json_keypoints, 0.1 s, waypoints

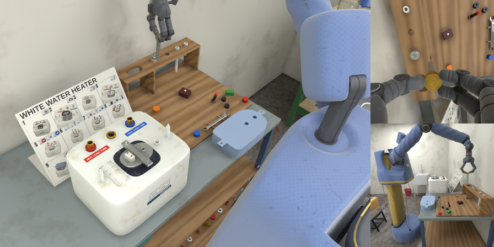R 934 -317 326, 1 0 -100, -99 16 -1, 21, tips 0 -23 158, 15 20 160, -15 20 160. Base. Camera -83 527 1113, 50 -51 -70, -67 -74 7
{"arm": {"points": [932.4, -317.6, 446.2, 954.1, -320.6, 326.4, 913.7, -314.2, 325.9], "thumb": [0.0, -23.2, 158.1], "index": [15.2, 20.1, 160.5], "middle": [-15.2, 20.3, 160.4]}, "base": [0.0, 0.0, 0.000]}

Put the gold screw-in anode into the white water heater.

{"arm": {"points": [908.0, -275.7, 450.3, 921.8, -273.1, 330.4, 895.2, -275.6, 330.2], "thumb": [0.0, -14.1, 154.9], "index": [15.2, 11.4, 156.6], "middle": [-15.2, 10.7, 155.9]}, "base": [0.2, 0.0, 0.000]}
